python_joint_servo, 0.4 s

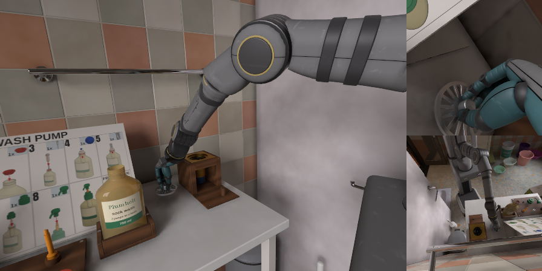R joints -12 68 -22 64 53 16 -36, 682 3 51, 2 0 -100, 100 -2 2, 11, tips 12 27 104, 18 50 106, 3 51 105. Torso joints 555. Base. Camera 168 351 338, 67 -72 -20, -74 -67 -7
arm.servo_j([-0.203, 1.193, -0.378, 1.116, 0.925, 0.282, -0.622])
arm.gripper.move(0.011)
arm.move_thumb(0.012, 0.027, 0.104)
arm.move_index(0.018, 0.050, 0.106)
arm.move_middle(0.003, 0.051, 0.105)
torso.move(0.555)
base.move(0.000, 0.000, 0.000)

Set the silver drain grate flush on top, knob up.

arm.servo_j([-0.267, 0.983, -0.581, 1.217, 0.846, 0.462, -0.442])
arm.gripper.move(0.000)
arm.move_thumb(0.014, 0.040, 0.101)
arm.move_index(0.017, 0.041, 0.103)
arm.move_middle(0.003, 0.047, 0.103)
